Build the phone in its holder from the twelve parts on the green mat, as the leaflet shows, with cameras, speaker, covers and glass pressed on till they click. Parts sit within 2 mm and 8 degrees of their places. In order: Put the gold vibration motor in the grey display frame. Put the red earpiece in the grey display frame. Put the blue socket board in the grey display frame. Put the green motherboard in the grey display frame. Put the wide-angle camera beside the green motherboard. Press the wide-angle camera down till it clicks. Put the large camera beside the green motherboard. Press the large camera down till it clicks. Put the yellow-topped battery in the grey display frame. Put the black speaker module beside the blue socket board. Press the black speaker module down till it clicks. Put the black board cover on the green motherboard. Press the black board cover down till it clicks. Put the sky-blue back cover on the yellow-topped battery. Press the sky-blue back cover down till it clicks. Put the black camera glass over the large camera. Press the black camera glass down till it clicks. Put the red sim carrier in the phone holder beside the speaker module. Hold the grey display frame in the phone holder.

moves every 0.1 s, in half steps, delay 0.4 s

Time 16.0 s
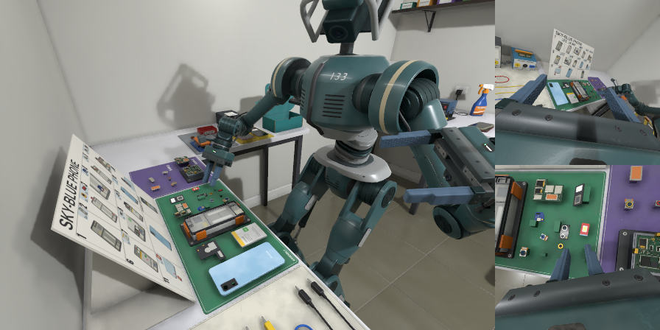C527 R463609429465584459423499564032e493585523 L557543331402514516511470595110e628596363

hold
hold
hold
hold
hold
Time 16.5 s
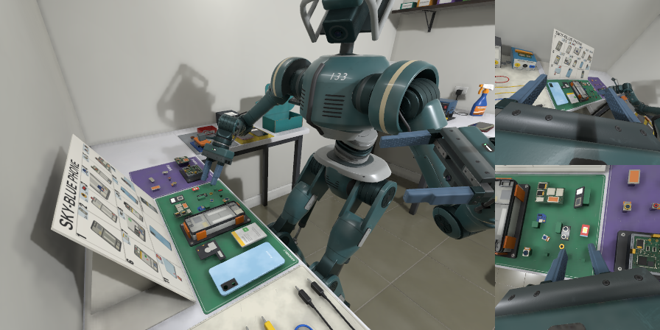C527 R463608429465584459423499564040e492584522 L557543331402514516511470595110e628596363

R504502487500500500478
R506502473500498500500
R508502461
R509504457500498500500
R508504465
R506502479
R503500490
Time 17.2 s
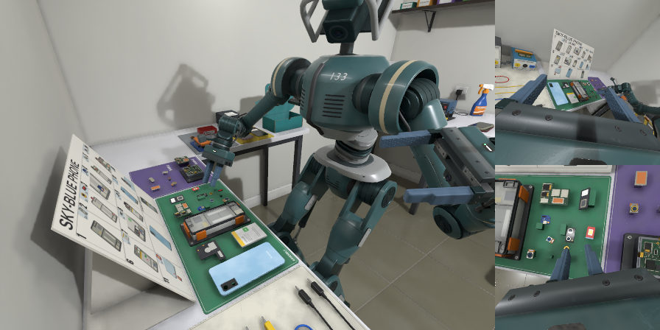C527 R464608425465584458423499563023e492586519 L557543331402514516511470595110e628596363

hold
hold
hold
hold
